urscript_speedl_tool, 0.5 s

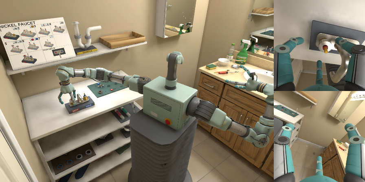R 628 567 1035, -52 9 85, 85 4 52, 142, tips 0 -82 147, 71 41 147, -71 41 147. L -500 778 1096, 0 100 0, 25 0 97, 96, tips 0 57 147, 49 -28 147, -48 -28 147. Base. Camera 861, -1 54 84, 100 1 0

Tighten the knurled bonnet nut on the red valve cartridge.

speedl(in_tool([0.000, 0.000, 0.000, 0.00, 0.00, 0.00]), a=5) # right
rq_move(0) # right
set_thumb([0.000, 0.000, 0.000]) # right
set_index([0.000, 0.000, 0.000]) # right
set_middle([0.000, 0.000, 0.000]) # right
speedl(in_tool([0.000, 0.024, 0.006, 0.00, 0.00, 0.00]), a=5) # left
rq_move(108) # left
set_thumb([0.000, -0.009, 0.000]) # left
set_index([-0.011, 0.006, 0.000]) # left
set_middle([0.012, 0.008, 0.000]) # left
set_base([0.000, 0.000, 0.000])
